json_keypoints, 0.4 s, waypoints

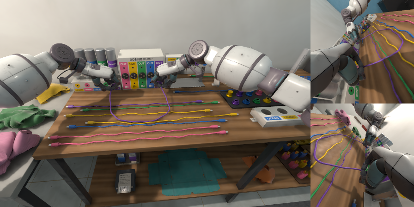R 899 -87 857, 26 21 -94, 6 97 23, 0, tips 24 49 134, 27 68 135, 9 54 88. L 896 162 856, 27 -20 -94, -7 97 -23, 0, tips 24 -48 134, 28 -66 135, 9 -55 88. Base. Head -5 38. Camera 262 -7 1249, 78 -6 -62, -8 -100 0
{"right": {"points": [866.8, -112.0, 970.4, 897.9, -96.9, 855.0, 899.1, -77.5, 859.6], "thumb": [24.1, 49.0, 133.5], "index": [27.4, 67.7, 135.4], "middle": [8.8, 54.4, 88.1]}, "left": {"points": [864.3, 186.6, 969.1, 895.5, 172.1, 853.7, 896.9, 152.7, 858.3], "thumb": [24.0, -48.5, 133.6], "index": [27.6, -66.4, 135.3], "middle": [8.8, -54.6, 87.6]}, "base": [0.0, 0.0, 0.000], "head": [-0.080, 0.666]}

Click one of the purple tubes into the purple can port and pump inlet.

{"right": {"points": [884.5, -97.8, 959.9, 909.6, -96.0, 842.1, 911.7, -76.3, 844.6], "thumb": [24.8, 53.2, 131.3], "index": [28.8, 64.0, 133.2], "middle": [8.8, 54.5, 88.3]}, "left": {"points": [881.1, 170.0, 960.0, 908.7, 169.1, 842.8, 911.2, 149.4, 845.2], "thumb": [25.0, -52.9, 131.5], "index": [28.9, -62.8, 133.2], "middle": [8.8, -54.6, 87.4]}, "base": [-0.1, 0.2, 0.000], "head": [-0.079, 0.666]}
